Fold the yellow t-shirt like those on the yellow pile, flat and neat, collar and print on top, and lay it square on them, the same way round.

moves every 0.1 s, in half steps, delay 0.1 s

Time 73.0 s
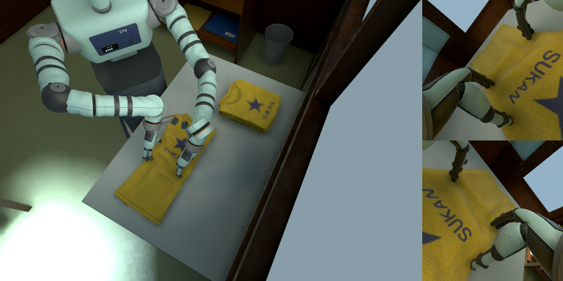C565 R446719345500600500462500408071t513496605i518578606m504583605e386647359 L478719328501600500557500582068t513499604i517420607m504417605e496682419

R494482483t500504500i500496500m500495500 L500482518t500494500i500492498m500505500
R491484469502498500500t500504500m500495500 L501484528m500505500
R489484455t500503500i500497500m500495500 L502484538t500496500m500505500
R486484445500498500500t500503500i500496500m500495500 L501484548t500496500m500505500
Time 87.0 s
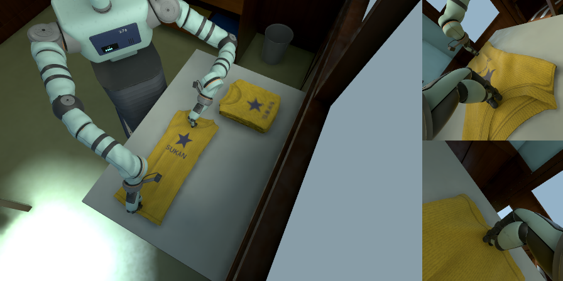C565 R436723289500600500472500404000t511542601i517536603m503540604e385661358 L484723377490598486552517583000t511447599i518462604m504468601e522697470

R495466509497502494500t502459504i501535503m500530502 L498470496504502502500t501546507i499465502m499460504
R496474515497502492500i499526499m501519499 L499474492506502503500t501542503i499474499m501480499
R495480527497504492500m501509499 L500480480509502505500i499489498m501491498
R494482541497504490500i499505499m501505499 L502484466509504505500
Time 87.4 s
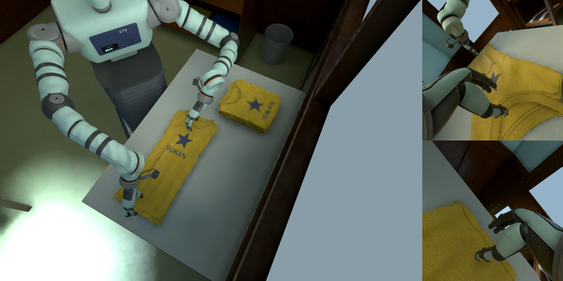C565 R436717290505600498470499405054t513506605i518572606m502573606e380656356 L484717375488599490553515584050t513490606i518427606m503427606e523692467

R496484555495504490500 L503484453509504505500
R499484566495504490500 L502484445511502507500
R502486572497504490500 L500484440511502507500
R504488576497504490500 L497486436509502505500
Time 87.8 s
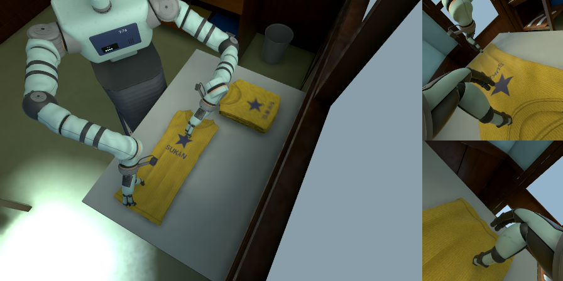C565 R436714301512599493467497406063t513501605i517577605m503578605e371649353 L485714366483599498554511583063t513499604i518423605m503423605e522689455

R508492574497504490500 L493490438509502505500
R513494567497504492500 L490492445509502505500
R519496560497502494500 L485496453506502503500
R522496554498502496500 L479496458
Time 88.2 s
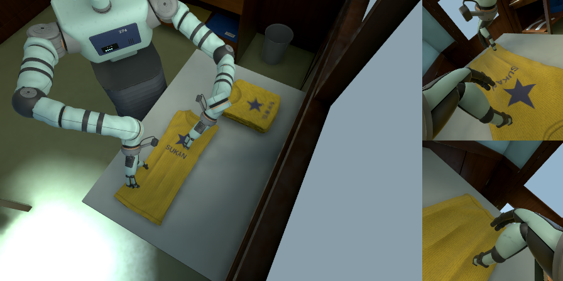C565 R438712316519598489464497407063t513501605i517577605m503578605e368645353 L484712352478597506556507583064t513499604i518423605m503422605e515685439

R524498552500502498500e535492510 L476498460502500500500
R526500554500500498500 L476498460
R526500552500500498500 L478498460502500500500
R525500550 L478500462
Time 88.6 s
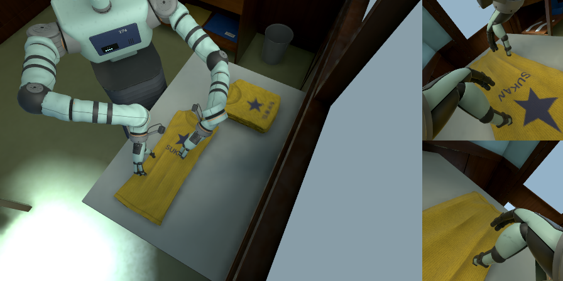C565 R444712328521597487463496407063t513501605i517577605m503578605e374642355 L479712343477597509556505582064t513499604i518423605m503422605e508683429

R523500544500502498500e534496513 L478502466502498500500
R520500538e532490515 L481502470
R518502532500500498500e528496513 L486500477502500500500
R515502525 L486502483
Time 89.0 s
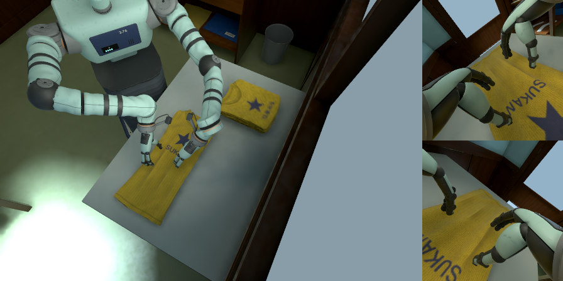C565 R449713337522597487462496408063t513501605i517577605m503578605e381641358 L475713335477597511556504583064t513499604i518423605m503422605e500680421

R512508517 L485508490
R511514513 L487512495
R509512507 L492510499
R504506504 L492506501
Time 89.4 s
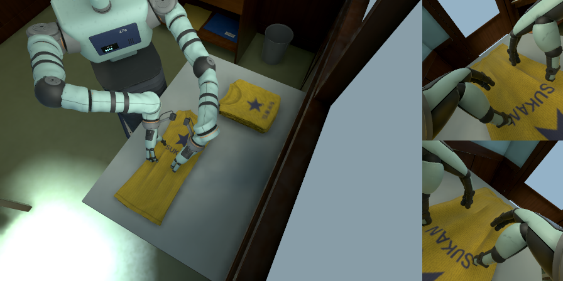C565 R453715341523596487462496408063t513501605i517577605m503578605e385642360 L472715332477597512557503582064t513499604i518423605m503422605e496679417

R502500502
hold
hold
hold
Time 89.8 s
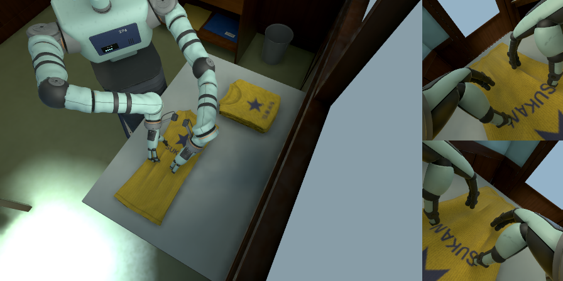C565 R454717341523597487462496407063t513501605i517577605m503578605e386643360 L472717331477597512556503583064t513499604i518423605m503422605e495679417

hold
hold
R498498500 L499496506
hold
R500496500
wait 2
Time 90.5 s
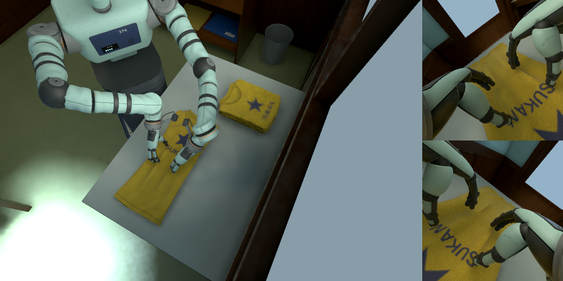C565 R454717341523597487462496407063t513501605i517577605m503578605e386643360 L472716332477597512556503583064t513499604i518423605m503422605e496680418

R498498502 L498498502
R496506502 L498506502
R496516502 L498514504
R498520502 L496516504
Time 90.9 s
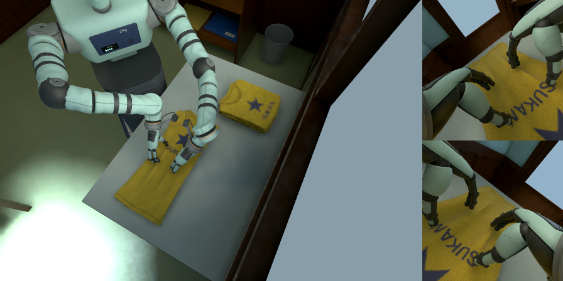C565 R454718341523596487462496407063t513501605i517577605m503578605e387643360 L472718332477597512556503583064t513499604i518423605m503422605e495680417

R498520502 L496516502
R498518502 L498516502
R498516502 L498516504
R498512500 L498510504
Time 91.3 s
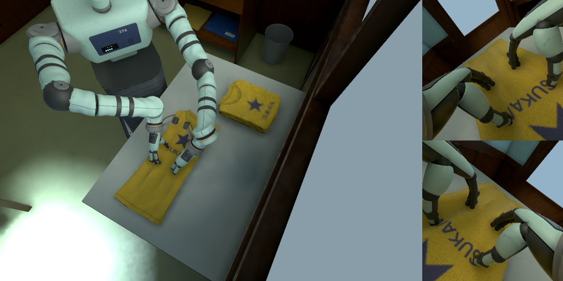C565 R454723341523596487462496407064t513501605i517577605m504578605e387646360 L472722332477597512556503583064t513499604i518423605m503422605e494682417

R498508500 L498506502
hold
R500506500m499499501 Lm500500501
R500504500t499500499 Li499500500
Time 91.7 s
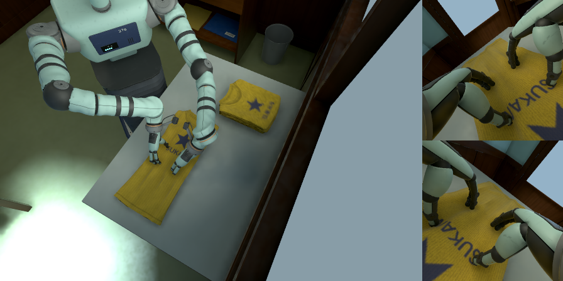C565 R454723342523596487462497407064t513501605i517577605m504578605e387647360 L472723332477597512556503583064t513499604i518423605m504422605e493682417

hold
hold
R498504500t499500500m499499501
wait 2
Rt500507500i500495500m499495500 L498504504t500494500i500505500m500505500
hold
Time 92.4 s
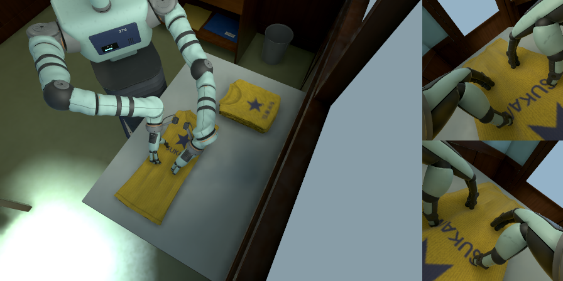C565 R454723341523596486462496407064t513501604i517577605m504578605e388647360 L472723332477597512556504583064t513499604i517423605m504423605e493682417

Rt500507501i500495500m500495500 L500502502500500500500i500505500
Rt499507500i500495500m500495500 Lt500494500i500505500m499505500
Ri500495500m500495500 L498502502t499494500i500505500m499505500
Ri500495500m500495500 Lt499494500i500505500m499505500
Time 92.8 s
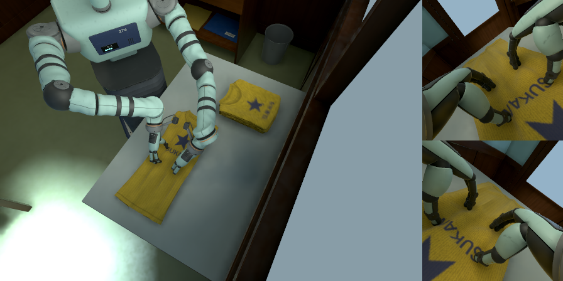C565 R454723341523596487462496407054t513506604i517570605m504575605e388647360 L472723332477597511556504582054t514495604i517430605m504427605e494682417

R498502500t499506500i500495500m500495500 Lt499494500i501505500m500505500
Ri500495500m499495501 Li501505500m500505500
R498504500t499506501i500495500m499495501 Lt499495500i500505500
Ri500495500m499495500 Lt499495500i500505500m500505501
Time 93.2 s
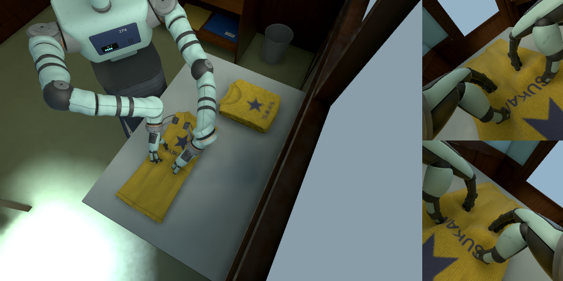C565 R454723341523596487462496407045t513510604i517564605m504571605e388647360 L472723332477597511556504583045t513491604i518435605m504431605e494682417

Rt500505500i500495500m500495500 L498504504i500505500
Ri500495500m500495500 Lt500495500i500505500m500505500
Rt499505500i500495500m500495501 L500504502i500505500m500505500
R500506500t499505500i500494500m500495500 Lt500495500i500505500m500505500
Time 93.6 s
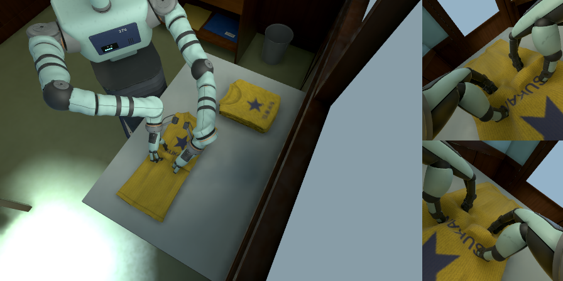C565 R454723342523596487462496407037t514513605i517558605m504567605e388647360 L472723332477597511556504583037t513487604i518441605m504435605e494682418

Rt499505500i500494500m500495500 Li500505500m500504500
Rt499505500i500494500m500495500 Lt499495500i500505500m500504500
R498504500t499506500i500494500 Lt499495500i500505500m500504500
Ri500493499m500496500 Lt499495500i500506500m499504501
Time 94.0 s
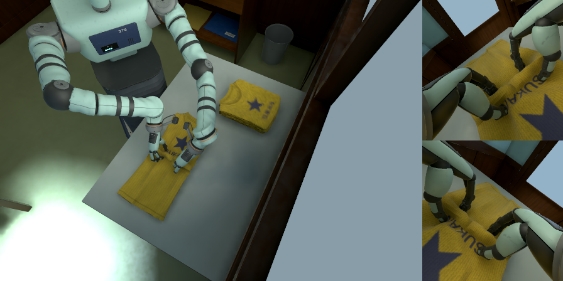C565 R454723342523596487462496407028t513516605i517552606m504563605e388647360 L472723332477597511556504583029t513484605i518447606m504439605e494682417

R498506500t499507499i500493499m499496500 Lt499495500i500506500m499504501
Rt499507499i500493499m499496500 Lt499494500i500506500m500504501
Rt499507500i500494500m500496501 Lt500494500i500506500m500505500
Rt499506500i500494500m500496501 L498502504t500494500i500507499m500505500
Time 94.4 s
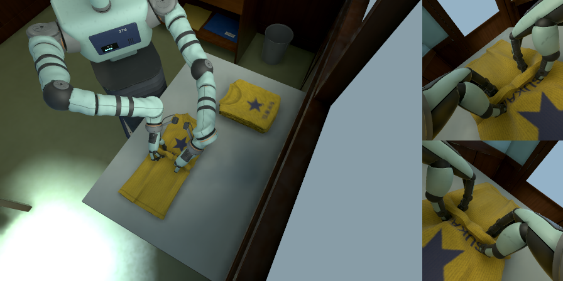C565 R454723341523596487462496407018t513521605i518546606m503558604e388647360 L472723332477597511556504582019t513480605i518453606m504443605e494682417

Rt499507499i500493498 Lt500493500i500508498m500505500
Rt499503499i500494498m500495500 L500504502t500493499m500505500
Lt500492499m500505500
Rm500496500 Lt500496499m500505500
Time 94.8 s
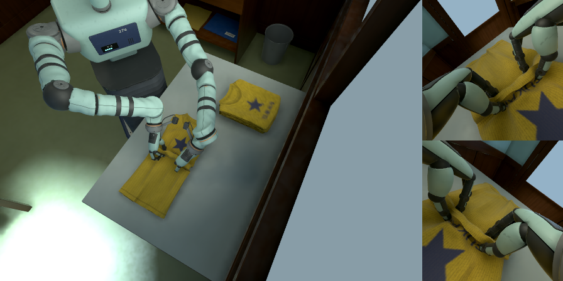C565 R454723341523596487462496407013t513522605i518542605m504554605e388647360 L472723332477597511556504583011t513477605i519459605m504449605e494682417

Rm500496501 Li499503499m500505500
R500504502 Lm500505500
Rt500510498i499496499m500499500 Lm500505500
Rt502527491i498485493m500494497 Lt500487497i499508497m500502499
